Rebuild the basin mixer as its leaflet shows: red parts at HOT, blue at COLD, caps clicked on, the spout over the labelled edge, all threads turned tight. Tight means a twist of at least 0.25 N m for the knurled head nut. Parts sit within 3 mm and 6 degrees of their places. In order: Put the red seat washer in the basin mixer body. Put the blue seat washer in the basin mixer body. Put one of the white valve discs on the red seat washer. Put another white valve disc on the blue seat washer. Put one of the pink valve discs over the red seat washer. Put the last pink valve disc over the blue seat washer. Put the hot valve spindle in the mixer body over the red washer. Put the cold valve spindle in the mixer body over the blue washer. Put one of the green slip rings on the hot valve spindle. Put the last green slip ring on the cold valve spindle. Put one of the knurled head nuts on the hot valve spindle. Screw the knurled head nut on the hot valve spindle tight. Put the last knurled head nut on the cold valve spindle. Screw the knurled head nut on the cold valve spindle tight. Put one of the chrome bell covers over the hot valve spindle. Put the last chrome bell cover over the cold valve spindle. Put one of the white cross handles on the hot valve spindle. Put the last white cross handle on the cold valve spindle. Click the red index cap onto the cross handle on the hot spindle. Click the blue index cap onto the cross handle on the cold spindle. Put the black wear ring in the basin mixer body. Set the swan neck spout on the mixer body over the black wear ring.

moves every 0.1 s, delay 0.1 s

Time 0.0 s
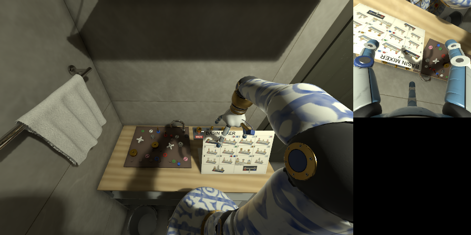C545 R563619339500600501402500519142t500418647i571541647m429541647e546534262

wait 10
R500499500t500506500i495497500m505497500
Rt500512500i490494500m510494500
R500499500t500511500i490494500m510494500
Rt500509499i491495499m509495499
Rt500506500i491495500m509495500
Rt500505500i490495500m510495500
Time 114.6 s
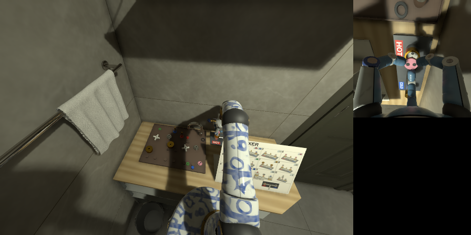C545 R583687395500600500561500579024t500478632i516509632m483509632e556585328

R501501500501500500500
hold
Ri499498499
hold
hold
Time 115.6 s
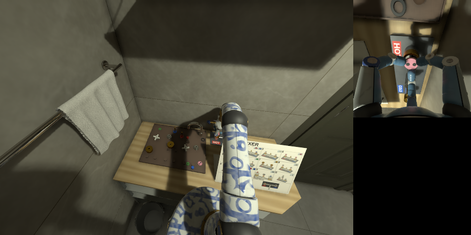C545 R583692395500600500561500579024t500478632i516508632m483509632e557588329

R500505500
R500504500
hold
R500501499
hold
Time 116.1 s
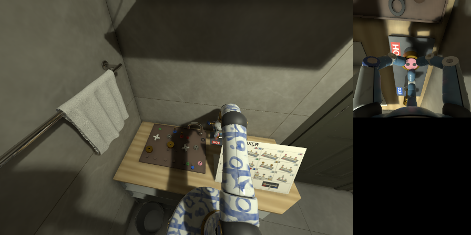C545 R583694395500600500561499579024t500478632i516508632m483509632e557590330

hold
hold
Rt500501500i499500500m501499500
Rt500501500i499500500m501500500
Rt500499500i501501500m499501500
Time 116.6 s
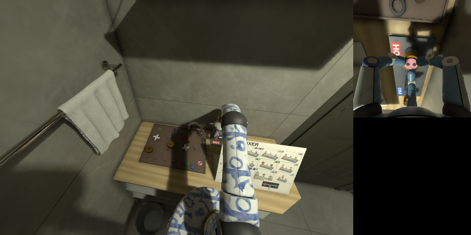C545 R583694395500600500561499579024t500478632i516508632m483509632e557590330

Rt500498500i502501500m498501500
Rt500497500i503501500m497501500
Rt500497500i503501500m497502500
Rt500497500i502501500
hold
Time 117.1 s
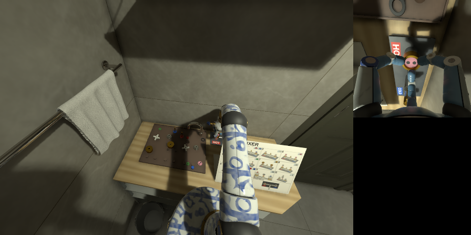C545 R583694395500600500561499579031t500475632i519510632m480511632e557590330

Rm499500500
hold
hold
R500492500t500497500i505504500m496502500
R499484499500499500500
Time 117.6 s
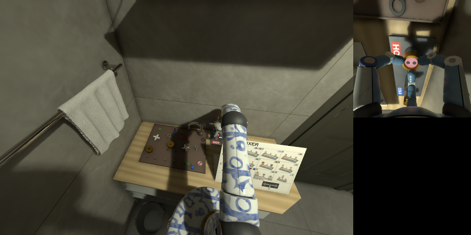C545 R583693395500600500561499579034t500473632i521511632m479511632e557589329

R492483492500496500500t500499500m497503500
R482488483500491500500m499502501
R470497470499485500500
R462504459499480500500
R459508453499477500500
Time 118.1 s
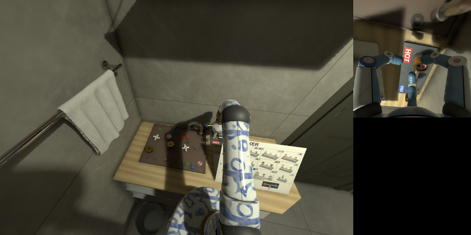C545 R572689383501600501543499590040t500472632i524514632m476514633e551575323

R459509451499476500500
R461509450499476500500
R463509449499477501500
R465509448499477501500
R468510449499478500500
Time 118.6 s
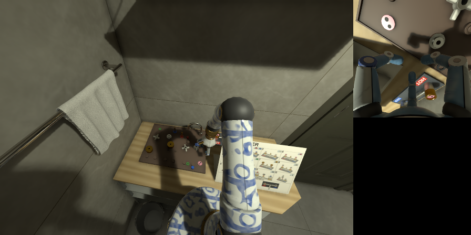C545 R553694360500600501505499600040t500472632i524514632m476514633e546564316

R476511459499483500500
R485511472499488501500
R493510485499494501500
R497507494
R499504498
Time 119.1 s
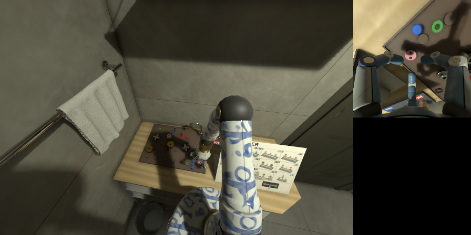C545 R543700344500600500481500598040t500472632i524514632m476514633e542561314

R500501500500500500500
hold
hold
hold
R501507499500502500500
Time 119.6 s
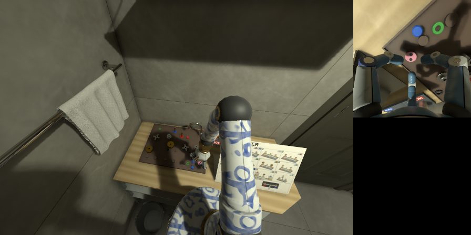C545 R543700344500600500481500598040t500472632i524514632m476514633e542561314

R500515498500504500500
R500516498500504500500
R500512498
R500508499500501500500
R500506500
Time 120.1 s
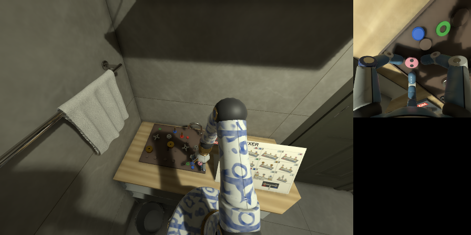C545 R543707343500600500486500599040t500472632i524514632m476514633e542566318

hold
R500501500
R500501500
hold
hold
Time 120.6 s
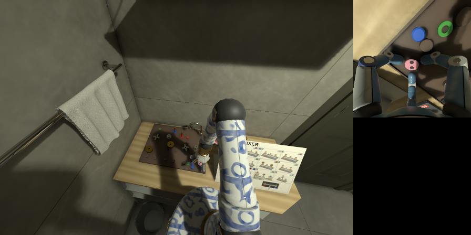C545 R543707343500600500486500599040t500472632i524514632m476514632e542567319

Rt500506500i496498500m504498500
hold
Rm504498500
Rt500503500i496498500m504498500
Rm504498500
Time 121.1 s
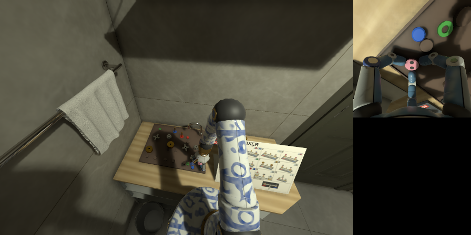C545 R543708343500600500486500599030t500478632i520512632m480512632e542567319

Rt500502500i496498500m504498500
Rt500500501i496498500m504498500
Rt500500499i499499499m501499499
Rt500502498i496498497m504498497
hold
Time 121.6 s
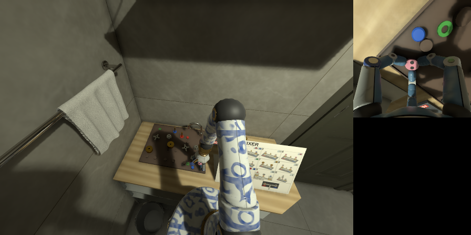C545 R543708343500600500486500599026t500479632i518510632m482510632e542567319

Rt500503499i496498498m504497498
hold
hold
R500498500
R500495500
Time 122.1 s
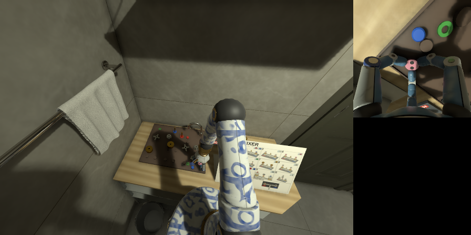C545 R543707343500600500486500599025t500480632i517510632m483510632e542567319

R500492500
R501490503
R502488510
R503485520
R508480534
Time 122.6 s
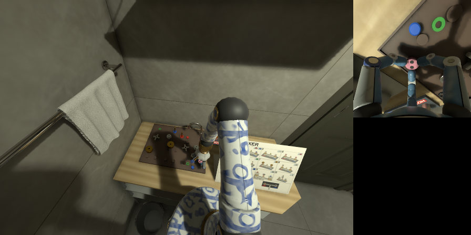C545 R544701347500600500486500599024t500480632i517510632m483509632e542564316

R514476546500499500500
R521476551500498500500
R527478550500496500500
R535480546501495500500
R541482542501494500500
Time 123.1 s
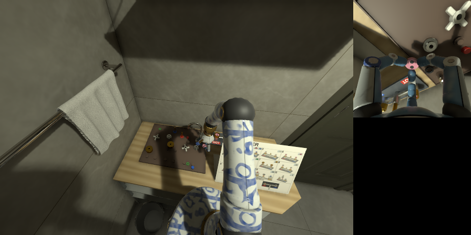C545 R557690372500600499481501598024t500480632i517510632m483509632e550567318

R546484536501492500500
R551486530501490500500
R555488524501488500500
R558490519501487500500
R560493513501486500500
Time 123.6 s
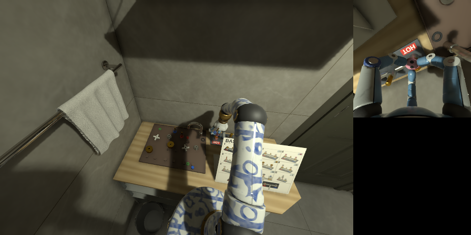C545 R584682387500600499462500593024t500480632i517510632m483509632e566576321

R560496508501485500500
R561499503501484499500
R561501500501483499500
R561505497501483500500
R559508495501483500500i497497499m504499499
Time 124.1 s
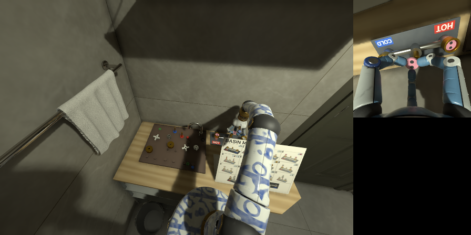C545 R617682388499600500436500577024t500480632i517510632m483509632e584590320

R547510494501486499500
R532511495501490499500
R517510497
R508507499500498499500
R502503500
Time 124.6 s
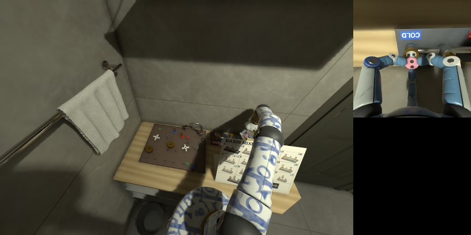C545 R632687385499600500425500566024t500480632i518509633m484510632e591601319

hold
hold
hold
hold
R500506500500501500500
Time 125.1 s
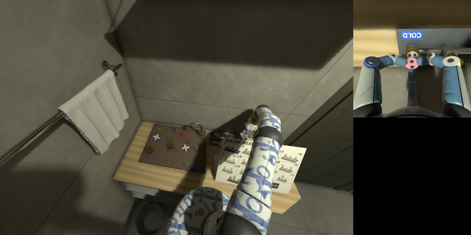C545 R632688385500600500425500566024t500480632i518509633m484510632e591602319

R499512500500502500500
R499512500500503500500
R500509500
R500507499
R500506500i496498497m502498498
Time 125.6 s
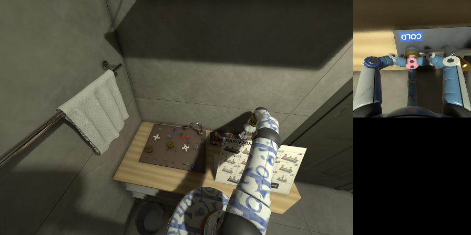C545 R632693385500600500427500568024t500480632i518509633m484510632e591605320

R500503500
R500502500
hold
hold
hold
